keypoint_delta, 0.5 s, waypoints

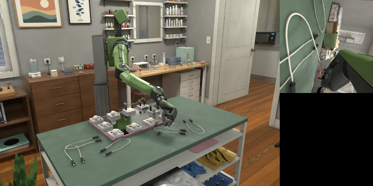R 134 502 1080, -30 48 -83, 94 1 -34, 0, tips 14 35 125, 16 57 127, 6 44 65, -10 42 58. Base. Camera 1415, -1 29 96, 100 2 0

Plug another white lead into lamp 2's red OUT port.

R547440561493459485484462488t502510497i501490497m500499501r500500501 B500500500
